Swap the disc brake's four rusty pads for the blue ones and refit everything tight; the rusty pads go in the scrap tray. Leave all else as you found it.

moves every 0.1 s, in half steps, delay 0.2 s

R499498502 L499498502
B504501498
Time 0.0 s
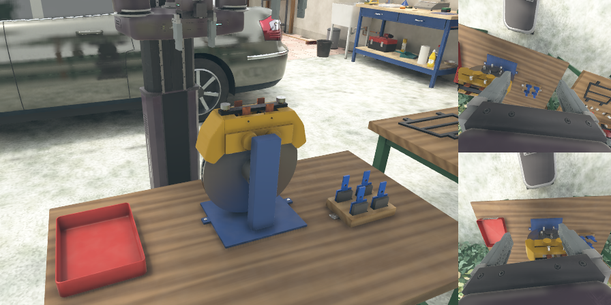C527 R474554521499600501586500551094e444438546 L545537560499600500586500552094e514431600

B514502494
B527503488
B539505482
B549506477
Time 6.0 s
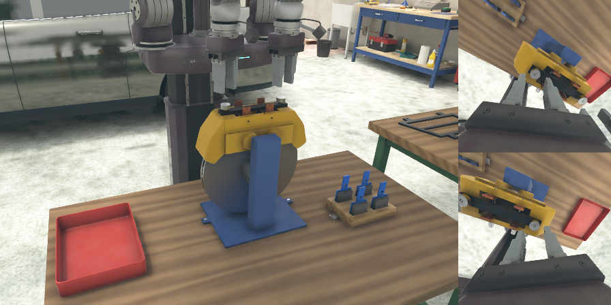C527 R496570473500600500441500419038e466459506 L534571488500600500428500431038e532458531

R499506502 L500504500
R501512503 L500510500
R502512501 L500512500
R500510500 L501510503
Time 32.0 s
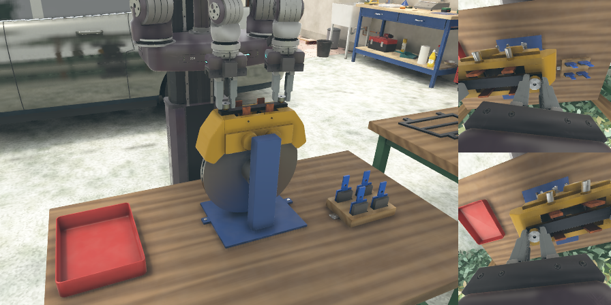C527 R496582472500600500582500557023e470466501 L534581488500600500591500541023e532464524

R496500503497388501500 L498496503499386502500
R496500503499388502500 L496496503499388502500
R496500503497388501500 L496496503500388500500
R496500503497388501500 L496496503500388500500
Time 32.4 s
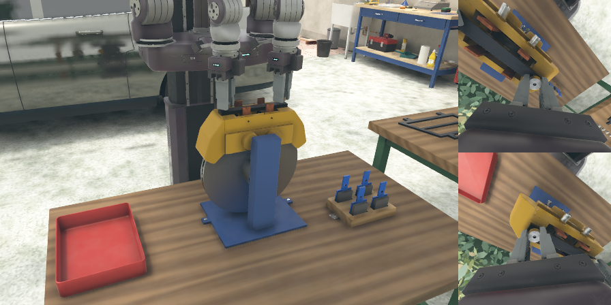C527 R497582472501600501525499597023e470465501 L534581488500600500541500591023e532464524

R496500503497388501500 L496496503499388502500
R496500503497388501500 L497496501497388501500
R496500503497390501500 L497496501500390500500
R496500503497388501500 L497496501500388500500
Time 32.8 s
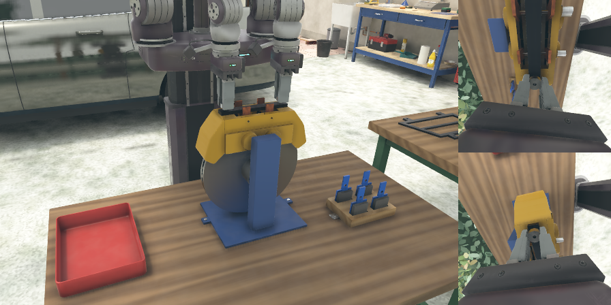C527 R497582473500600501445499584023e470466501 L534581488500600500461500592023e532464524

R497500501497388501500 L497496501497388501500
R497500501497396501500 L497496501497396501500
R497500501498434499500 L498496499500434500500
R497500501498474499500 L498496499500476500500
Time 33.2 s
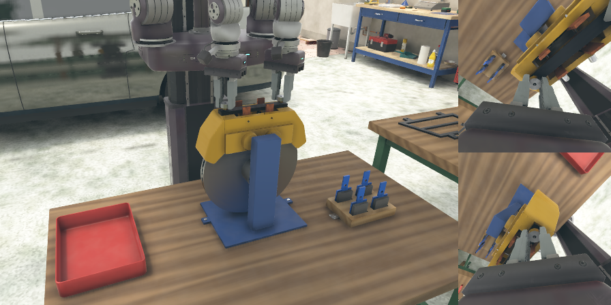C527 R496582473500600501402500517023e470466501 L534581488500600500406500534023e532464524

hold
hold
R497500501500502500512 L498496499498500499512
hold
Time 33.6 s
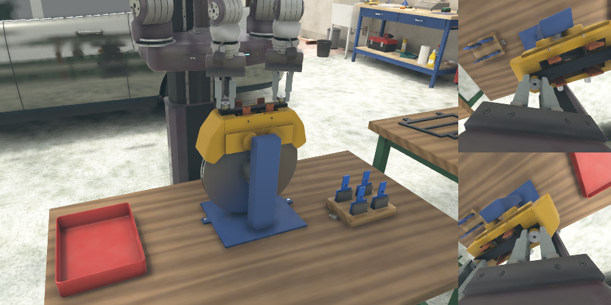C527 R496582473500600501400500497023e470466501 L534581488500600500401500515023e532464524

hold
hold
R499496502498508499500 L500498504500508500500
R501496503498546499500 L500498504500546500500
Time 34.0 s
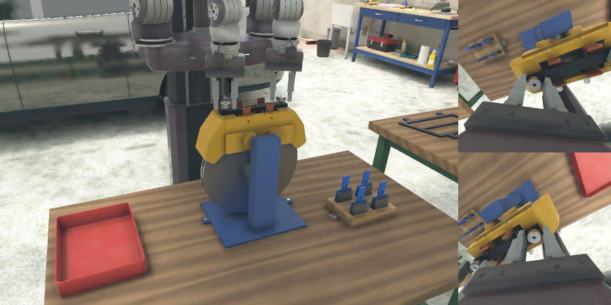C527 R496582472500600501400500497035e470466501 L534581488500600500401500515035e532464524

R501498503500588500500 L499498502500588500500
R499500502500608500500 L499500502500608500500
R499498502501610498500 L499500502500610500500
R499498502501610498500 L499498502500612500500
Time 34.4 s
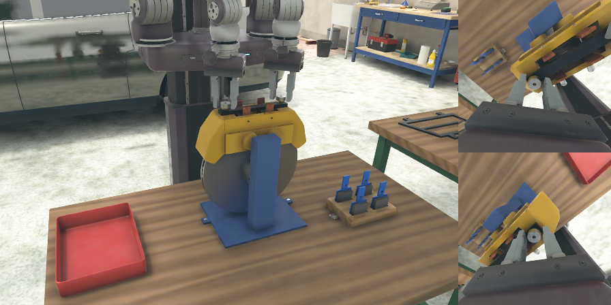C527 R496582473500600500408500540035e470466501 L534581488500600500417500555035e532464524

R499498502500612500500 L499498502501612498500
R499498502500612500500 L499498502501612498500
R499498502501612498500 L499498502500612500500
R499500502501612498500 L499498502500612500500
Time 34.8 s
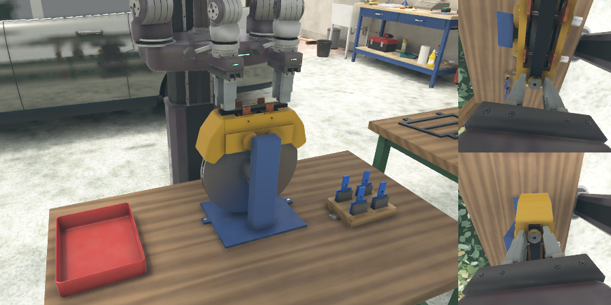C527 R496582473500600500466500594035e470465501 L534581488500600500484500599035e532464524

R499500502501612498500 L498500503500612500500
R499498502500612500500 L499500502500612500500
R499498502500612500500 L501498503500612500500
R499498502501612498500 L501498503501612498500
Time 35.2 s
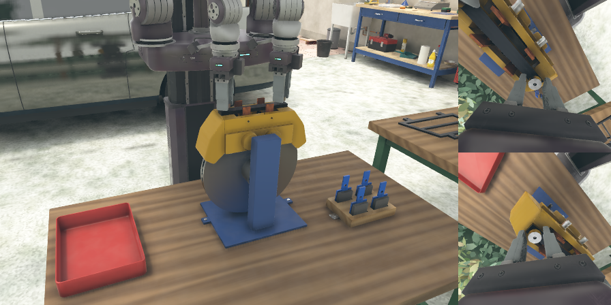C527 R496582472500600500546500589035e470465501 L534581488500600500562500579035e532464524

R499498502501610498500 L498498503501610498500
R499498502501610498500 L498498503500610500500
R498498503501612498500 L499498502500612500500
R498498503501612498500 L499500502498612499500
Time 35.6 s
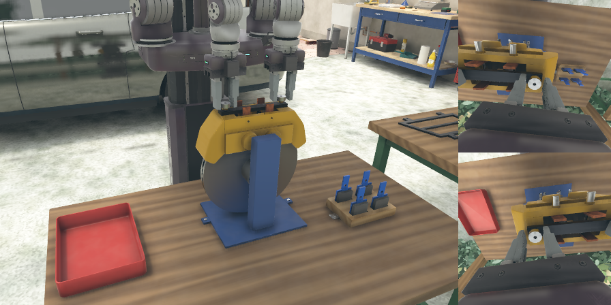C527 R496582472500600500596500526035e470465501 L534581488500600500600500508035e532464525

R501498503500612500500 L499500502498612499500
R501500503500612500500 L499498502501612498500
R499500502501612498500 L499498502501612498500
R499498502501610498500 L499498502500610500500
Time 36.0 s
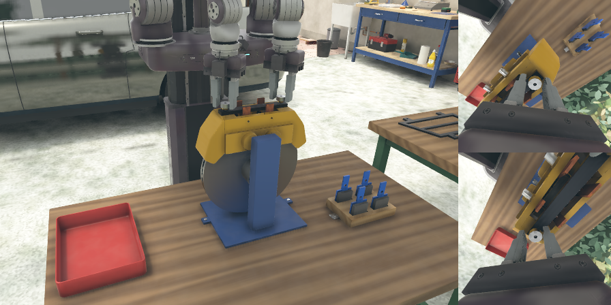C527 R496581473499600500584500446035e470466501 L534581488500600500573500432035e532464525

R499498502501612498500 L499498502500612500500
R499498502500612500500 L499498502498612499500
R499498502500612500500 L501500503498612499500
R501498503500612500500 L501498503501612498500
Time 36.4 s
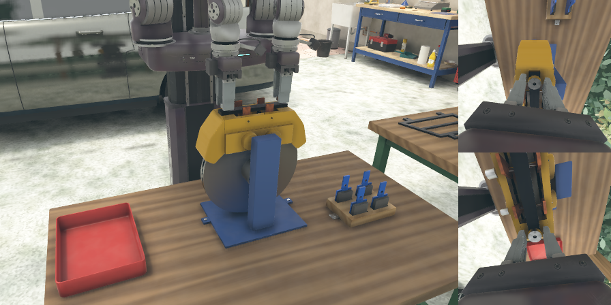C527 R496582473500600501518501402035e470466501 L534581488500600500500500400035e532464525

R499498502501606498500 L499498502501604498500
R499498502500566500500 L499498502500566500500
R499500502500524500500 L499500502500526500500
hold
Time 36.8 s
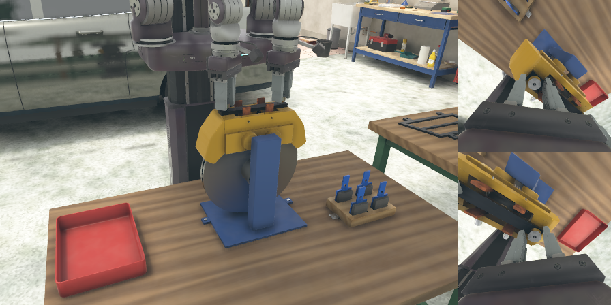C527 R496581473500600501445501417035e470466501 L534581488500600500431500428035e532464525

R499498502498500499500 L499498502
hold
hold
R499500502500500500465 L498500503500498500465
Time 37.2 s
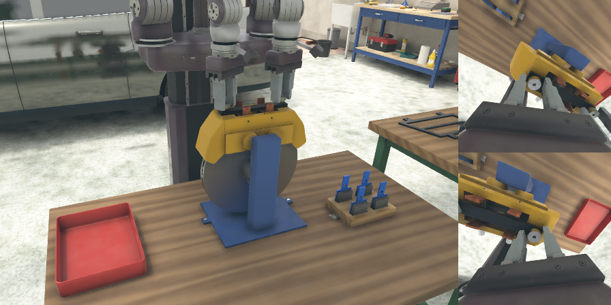C527 R496582472500600500441500419035e470465501 L534581488500600500427500431035e532464525

R499500502500492500500 L498500503500492500500
R499500502500454500500 L499500502497454501500
R499498502500412500500 L499500502500412500500
R499498502499392502500 L499500502500392500500
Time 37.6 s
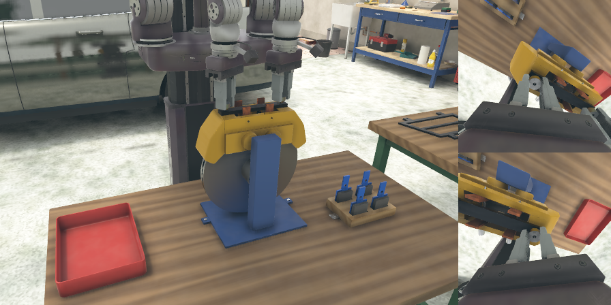C527 R496582473500600500446500416024e470466501 L534581488500600500432500427024e532464525

R499498502499388502500 L499500502500388500500
R501498503499388502500 L499500502499388502500
R501498503500388500500 L499500502499388502500
R500498504500388500500 L499500502499388502500
